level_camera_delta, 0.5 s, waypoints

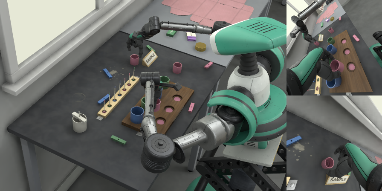R 31 1125 1659, 0 100 -2, -67 1 74, 42, tips 15 7 124, 15 85 126, 6 44 74, -10 41 66, -21 39 59. L 121 1081 1240, -1 100 0, -23 0 -97, 24, tips 15 -19 124, 15 -71 125, 6 -44 63, -10 -42 56, -22 -42 51. Base. Camera 1191, 4 65 76, 100 -7 0

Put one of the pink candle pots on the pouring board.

R499501499501500500501t500500500i500500500m500500500r500500499l500500500 L533539488499508499485t501488498i501511498m500500500r500500500l500500500 B500500500
